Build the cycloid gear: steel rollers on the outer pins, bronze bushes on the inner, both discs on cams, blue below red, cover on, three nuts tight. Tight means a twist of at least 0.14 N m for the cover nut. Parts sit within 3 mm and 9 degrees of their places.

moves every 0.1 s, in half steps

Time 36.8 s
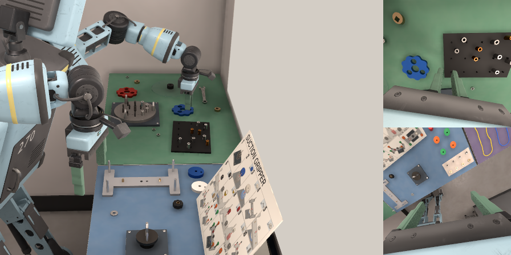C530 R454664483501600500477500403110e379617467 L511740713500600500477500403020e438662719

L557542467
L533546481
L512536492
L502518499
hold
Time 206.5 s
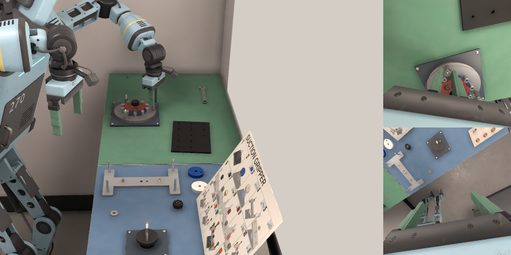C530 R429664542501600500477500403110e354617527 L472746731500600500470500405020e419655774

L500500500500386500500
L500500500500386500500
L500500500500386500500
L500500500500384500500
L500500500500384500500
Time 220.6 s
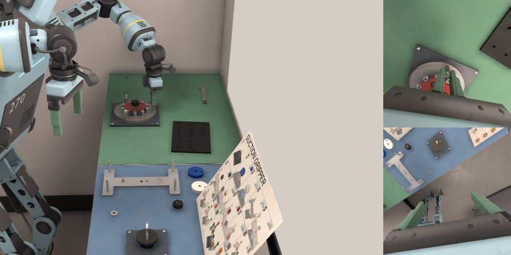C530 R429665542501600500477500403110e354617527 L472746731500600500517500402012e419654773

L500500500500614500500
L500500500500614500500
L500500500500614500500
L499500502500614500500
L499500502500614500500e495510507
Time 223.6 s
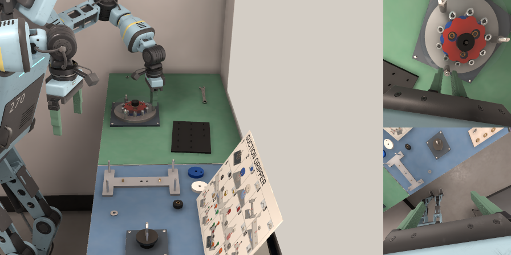C530 R429664542501600500477500403110e354617527 L472747731500600500457500591020e418658775

L500500500500386500500
L500500500500386500500
L500500500500386500500
L500500500500386500500
L500500500500386500500e500500500
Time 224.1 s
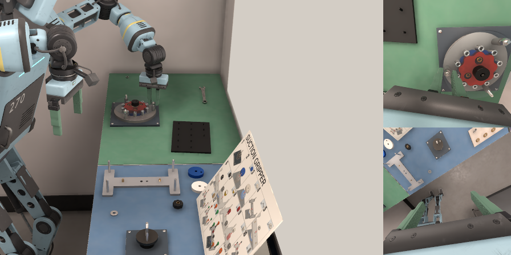C530 R429664542501600500477500403110e354617527 L472747731500600500400500505020e419656774

L500498500500384500500
L500500500500386500500
L501500498500386500500
L500500500500386500500
L500500500500386500500
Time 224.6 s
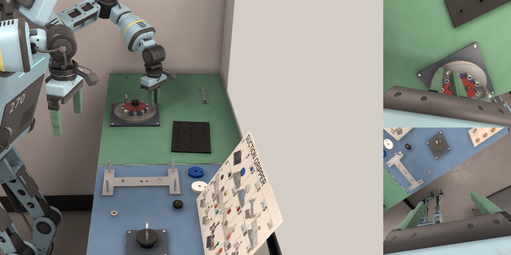C530 R429664542501600500477500403110e354617527 L472746731500600500450500414020e419655773

L498500499500386500500e500500500
L500500500500386500500
L499500502500386500500
L500500500500386500500
L500500500500384500500
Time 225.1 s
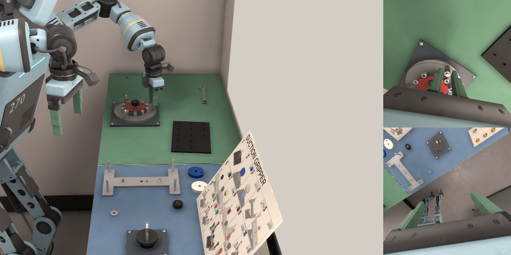C530 R429664542501600500477500403110e354617527 L472746731500600500553500415020e419654773

L500500500500386500500
L500500500500386500500
L500500500500386500500
L500500500500412500480
L500500500500458500500
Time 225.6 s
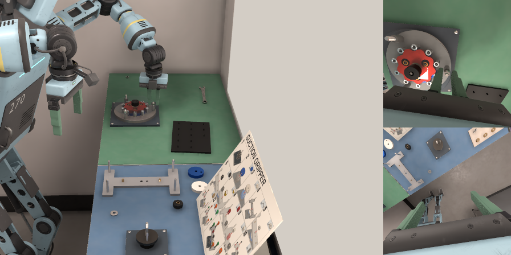C530 R429664542501600500477500403110e354617527 L472746731500600500600500495020e420651771

hold
hold
L500500500500526500500
L500500500500572500500
L500500500500604500500
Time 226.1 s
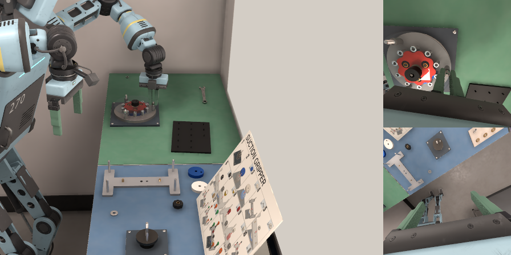C530 R429664542501600500477500403110e354617527 L472747731500600500599500490012e420652771

L500500500500614500500
L500500500500614500500e497516508
L500500500500614500500
L500500500500614500500
L500500500500614500500
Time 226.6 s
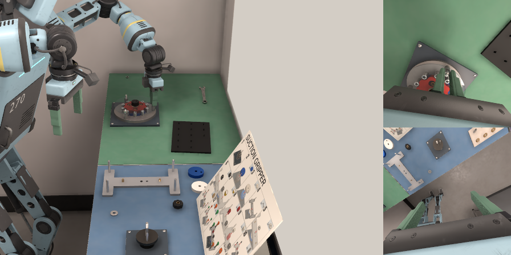C530 R429664542501600500477500403110e354617527 L472747731500600500528500404012e419654773

L500500500500614500500
L500500500500614500500
L500500500500614500500
L500500500500614500500
L499500502502614501500
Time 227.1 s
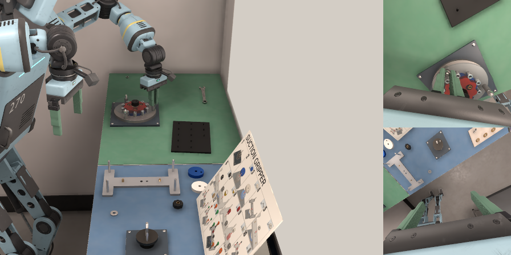C530 R429664542501600500477500403110e354617527 L472747731500600500428500431012e419656774

L499500502502614501500e500510503
L499500502500614500500
L502500501500614500500
L502500501500614500500
L502500501500614500500
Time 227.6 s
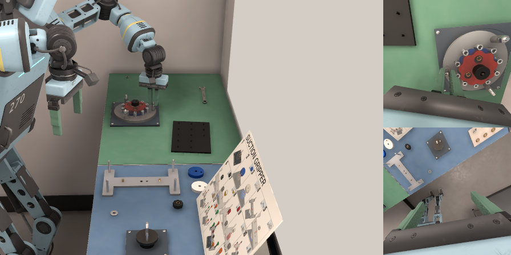C530 R429664542501600500477500403110e354617527 L472747731500600500405500531012e419657774

L502500501500616500500
L502500501500614500500
L502500501500598500500
L502500501498568499500
L502500501498548499500e495508507
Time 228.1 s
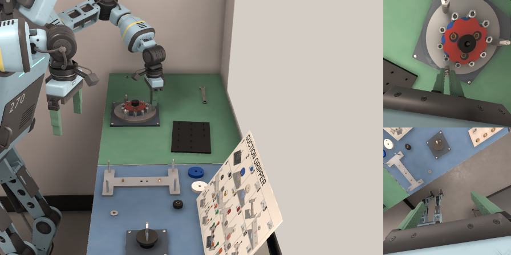C530 R429664542501600500477500403110e354617527 L472747731499600500468500595012e419658774

L502500501501542498500
L502500501501542498500
L502500501500542500500
L500500500500534500500
hold
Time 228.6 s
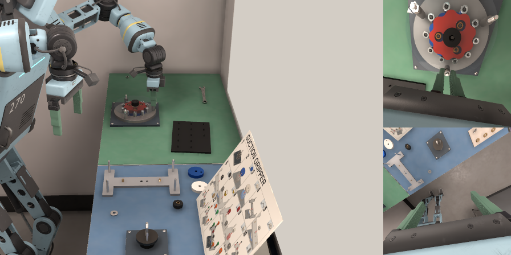C530 R429664542501600500477500403110e354617527 L472747731500600500504500600013e418658775

hold
L499500502500502500500
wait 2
L499500502500500500514
L499500502500500500507
hold
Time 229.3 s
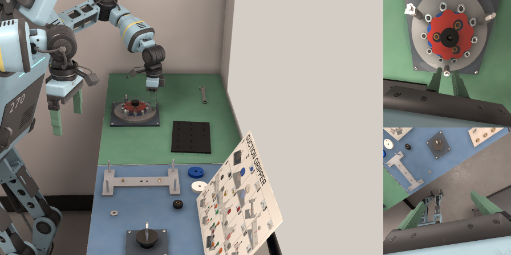C530 R429664542501600500477500403110e354617527 L472747732500600500506500600024e418659775

hold
hold
hold
L501476498
L498452503500498500527
L491440523500484497500
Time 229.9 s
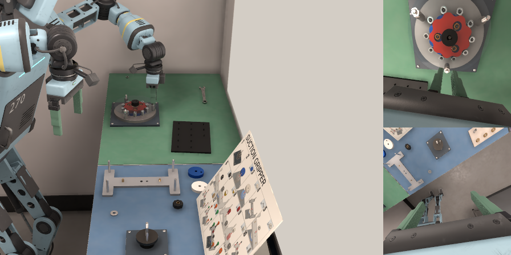C530 R429664542501600500477500403110e354617527 L472741732500600500506500600022e416657776

L481444548502468494500
L471466572503454490500
L465490588504442488500
L460500594504436488500
L461502597506436487500e405614526
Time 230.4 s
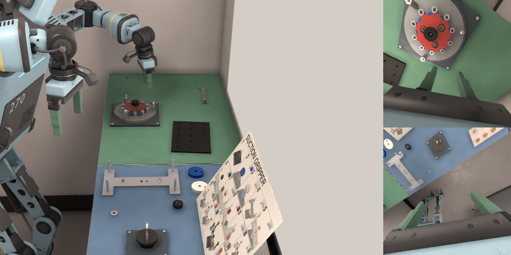C530 R429664542501600500477500403110e354617527 L465734749508600503467500594047e393676789

L460502599508434489500
L458500600510434490500
L458500600513434489500
L458500600516434492500
L460500599515434493500
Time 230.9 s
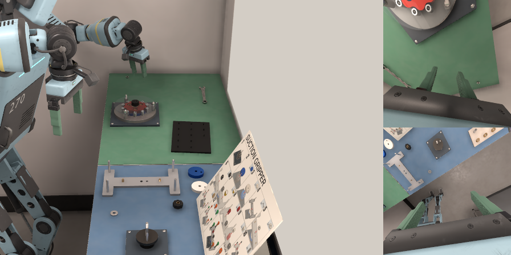C530 R429664542501600500477500403110e354617527 L453734778513597519415501553047e374697789

L460500599515434496500
L458500600516434499500e474496502
L458500600516434499500e478480507
L460502599517436500500
L461506597516436502500
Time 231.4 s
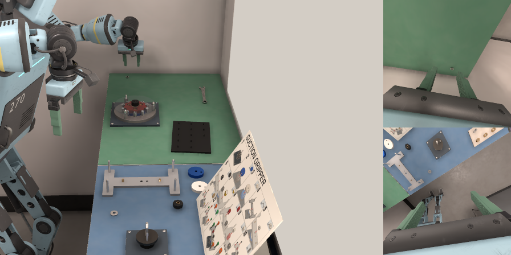C530 R429665542501600500477500403110e354617527 L441734804497593536400500493047e367698789

L464524592515440503500
L466546583514446505500
L474566560510462503500
L485578538506476502500
L492566519504488501500
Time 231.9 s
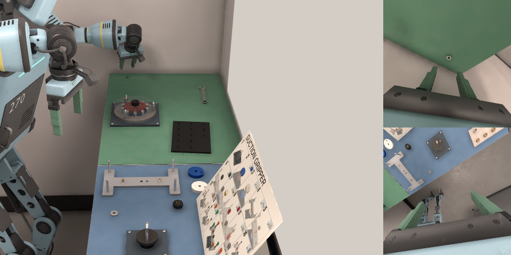C530 R429664542501600500477500403110e354617527 L434748823478589539412499452047e370698789

L498544506
L500522500
L500506500
hold
L500500500
L500502500500500500478
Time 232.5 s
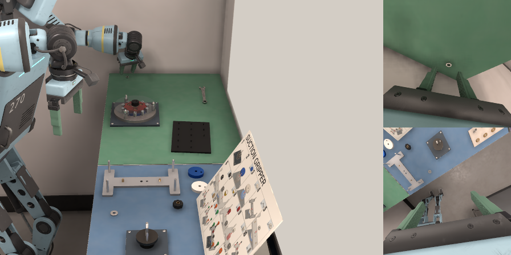C530 R429664542501600500477500403110e354617527 L433754824478589540413500451047e370699789

L502510497
L503520495
L502522497
L501518498
hold
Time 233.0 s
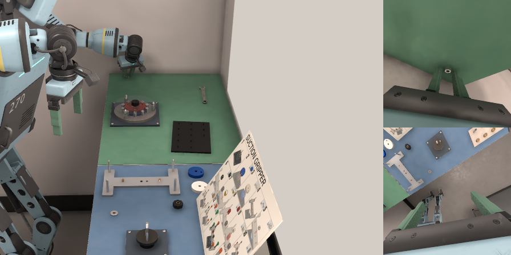C530 R429664542501600500477500403110e354617527 L434759823477589540413500450025e371700789

hold
L500502500500500500475
hold
hold
hold
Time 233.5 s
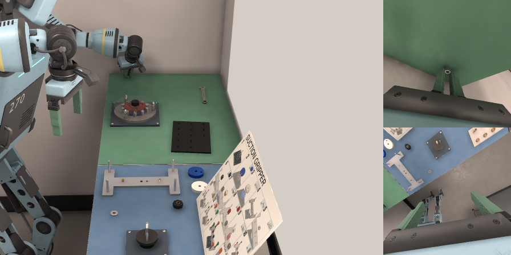C530 R429664542501600500477500403110e354617527 L434759823477589540413500450012e371700789

hold
L499502502
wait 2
L500478500
L501452498
L501426488
L503412475
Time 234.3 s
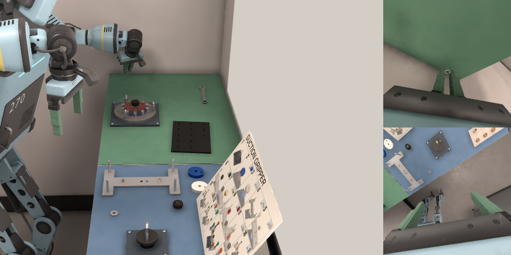C530 R429664542501600500477500403110e354617527 L434749822478589540413500451012e370699789

L505416452e501472508
L508430430499502502500e506458512
L510456414e514450512
L512476400499502502500e519462508
L511492395
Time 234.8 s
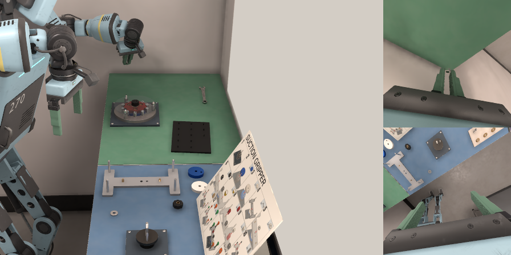C530 R429664542501600500477500403110e354617527 L436733802478589540412500452012e372689791

L511498395498502499500
L511502395
L511502395497502500500
L511502395
L511502395
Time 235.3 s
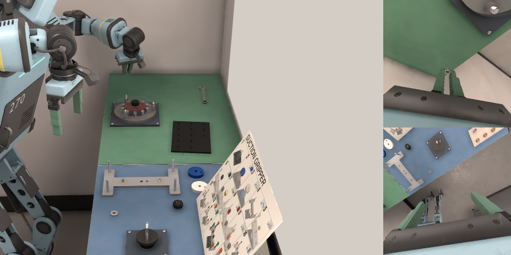C530 R429664542501600500477500403110e354617527 L439733774479589541411500454012e384683791

L509502394497502500500
L509504396
L509518408
L507532421499500502500
L502540452e551474470
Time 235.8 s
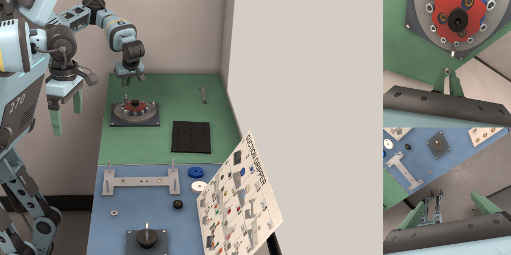C530 R429664542501600500477500403110e354617527 L441736749479589542410500455012e406665783

L501540481e524500487
L501526496
L500508500498500499500
hold
hold
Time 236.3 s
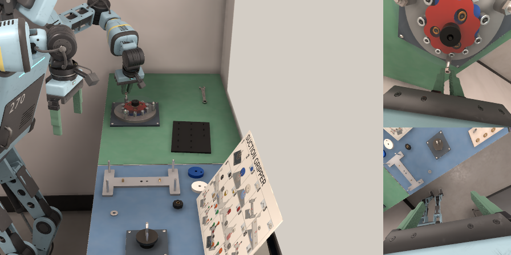C530 R429664542501600500477500403110e354617527 L441741746480589540411500455012e409666782

L500508500
L502518501
L502520501
L500516500
L500508500
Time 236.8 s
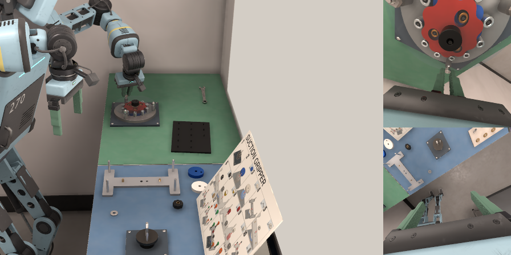C530 R429664542501600500477500403110e354617527 L442744746480589541411500455012e411666781

hold
hold
L500506500498500499515
L500506500498500499512
L500506500
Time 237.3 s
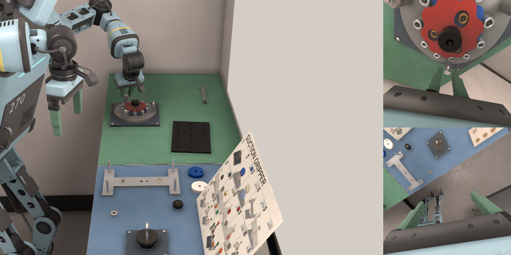C530 R429665542501600500477500403110e354617527 L442745746480589541411500455024e411666781

hold
L500498500
L500488500
L500480500496500499500
L502484497476500488500
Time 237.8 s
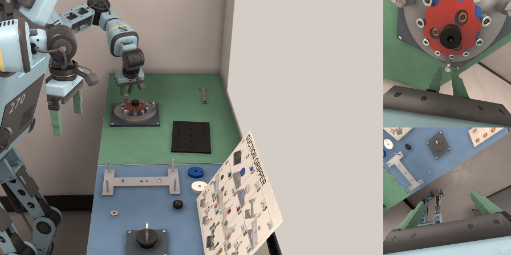C530 R429664542501600500477500403110e354617527 L442743746481591537410500455024e409666782

L503494495456500479500
L501500496447500475500
L502502497451492473500e377586528
L502502497472456480500
L501502498490416493500
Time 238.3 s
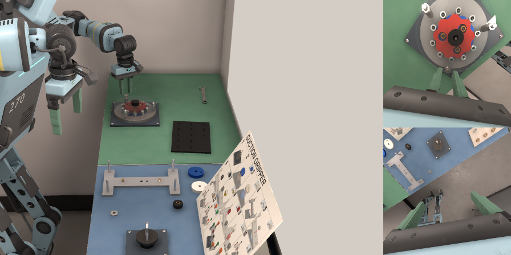C530 R429664542501600500477500403110e354617527 L442743745500600500423500436024e381684791

L502500497498398499500
L501500498500394500500
L500502500500394500500
L499502502500394500500
L499502502500394500500e500498500
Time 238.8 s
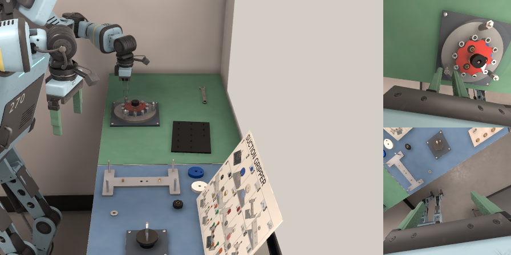C530 R429664542501600500477500403110e354617527 L442743745500600500513500401024e380686791

L500500500500394500500
L500500500500394500500
L500502500500400500500
L500512500500430500500
L500516500500464500476
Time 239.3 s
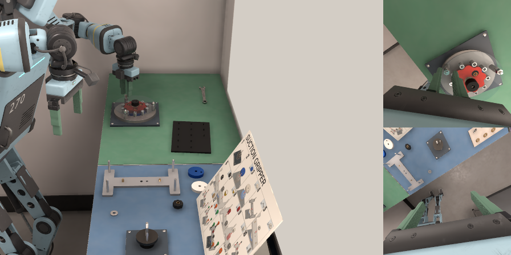C530 R429664542501600500477500403110e354617527 L442744745500600500580500440024e380687791

L500512500
hold
hold
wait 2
L501502498500546500500
L501502498500592500500
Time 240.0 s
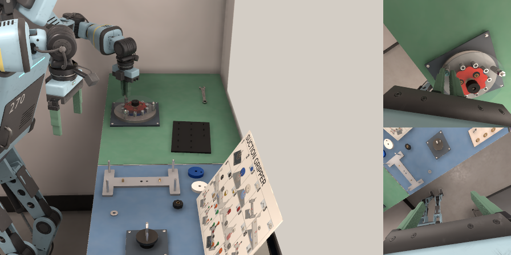C530 R429664542501600500477500403110e354617527 L442745745500600500575500434012e381687791

L501502498498608499500e500492500
L501502498500610500500
L501502498500610500500
L501502498500610500500
L501502498500610500500
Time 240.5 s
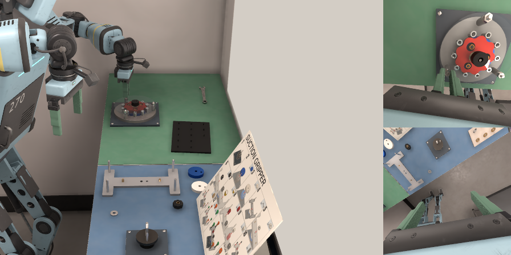C530 R429665542501600500477500403110e354617527 L442745745500600500482500402012e381685791

L501502498500610500500
L501502498500612500500
L501502498500612500500
L501502498500610500500e500490503
L501502498500610500500
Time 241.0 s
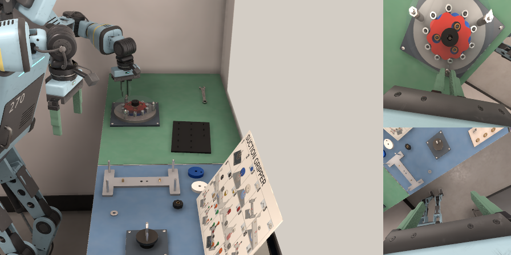C530 R429664542501600500477500403110e354617527 L442745745500600500410500456012e381684791

L501502498500610500500
L503502500500610500500
L503502500500612500500
L503502500500610500500
L503502500500610500500
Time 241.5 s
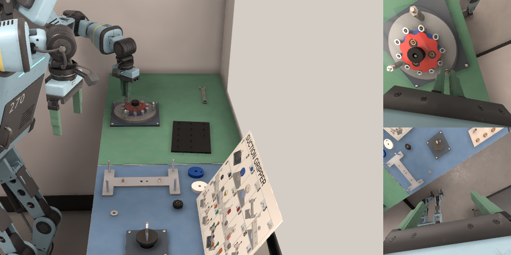C530 R429664542501600500477500403110e354617527 L442745745500600500422500563012e381684791

L503502500500612500500e502492501
L503502500500612500500
L503502500500610500500
L503502500498610499500
L503502500498604499500
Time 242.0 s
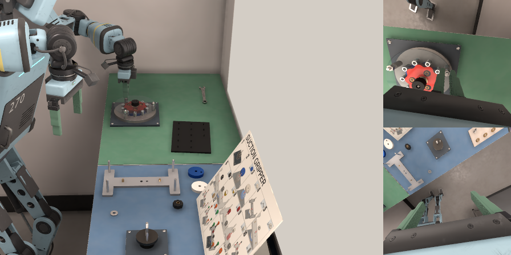C530 R429664542501600500477500403110e354617527 L442746745500600500504500600012e381683791

L503502500500564500500
L503502500500524500500
hold
hold
L503502500498500499514
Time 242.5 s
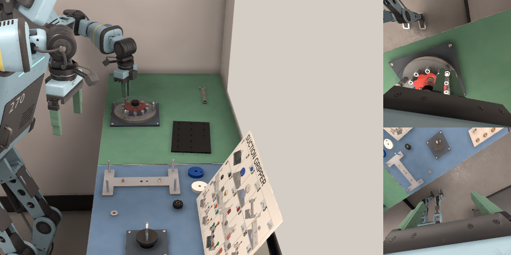C530 R429664542501600500477500403110e354617527 L442746745500600500542500591012e381683791

L503502500498500499508
hold
hold
L498500499500492500500
L498500499500452500500
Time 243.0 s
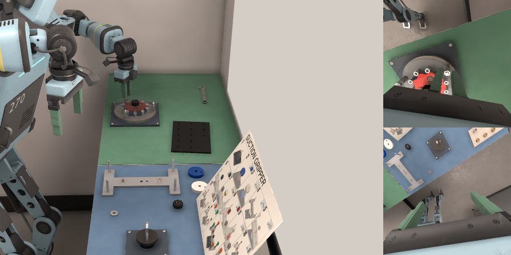C530 R429664542501600500477500403110e354617527 L442746745500600500540500592020e381683791

L500500500500408500500e503496500
L500500500500390500500
L500500500500386500500
L500500500500386500500
L500500500500386500500
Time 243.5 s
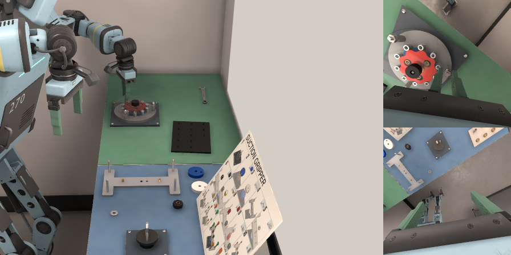C530 R429664542501600500477500403110e354617527 L442746745500600500446500584020e381684791

L500500500500386500500e503498500
L500500500500386500500
L500500500500386500500
L500500500500386500500
L500500500499386502500
